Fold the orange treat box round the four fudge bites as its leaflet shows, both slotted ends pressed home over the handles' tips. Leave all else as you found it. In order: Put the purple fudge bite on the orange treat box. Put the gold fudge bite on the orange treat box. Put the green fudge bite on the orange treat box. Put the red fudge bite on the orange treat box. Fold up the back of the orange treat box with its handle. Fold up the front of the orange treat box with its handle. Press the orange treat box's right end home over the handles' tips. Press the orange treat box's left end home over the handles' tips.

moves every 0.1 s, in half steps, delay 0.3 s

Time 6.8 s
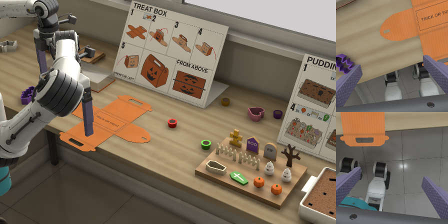C534 R432737591500600500568500427128e440663516 L406742662500600500568500427128e339693692

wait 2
R504498498500502500500
R509496494503504500500
R513492489503506500500
R518490486503510500500e492502477
R523488485506514499500e488504469
R524486480506514499500e490510463
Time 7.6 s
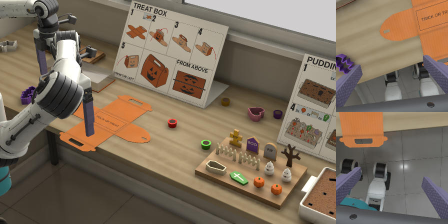C534 R433737590500600501567501426128e440664515 L406742662500600500568500427128e339693692

R527486475507516500500e490514459
R530486472508518499500e488518452
R530486468510520500500e487524449
R530486465510520503500e488530447
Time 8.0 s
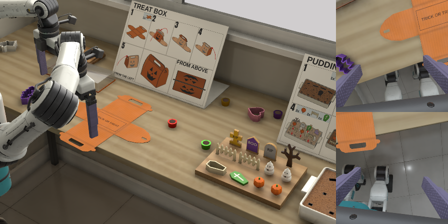C534 R438734586501600505559504419128e438665508 L406742662500600500568500427128e339693692

R527488465511520505500e490534449
R524492466513520507500e492540450
R523496465511520508500e494548449
R519500467513518509500e496554453
